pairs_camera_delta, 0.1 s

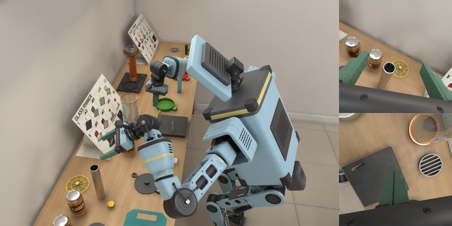R -78 -49 1576, -11 86 49, -95 -24 21, 0. L -258 135 1126, -86 45 25, -13 -67 73, 90. Base. Camera 1146, 0 -78 -63

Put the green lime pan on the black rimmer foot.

R: position x=+6 y=-7 z=+25 rotation rx=-1.9 ry=+4.3 rz=+7.4 grip=+17 | L: position x=-17 y=+4 z=+22 rotation rx=+1.5 ry=-3.7 rz=-7.3 grip=-7 | base forward=+0 left=+0 turn_left=+0.0
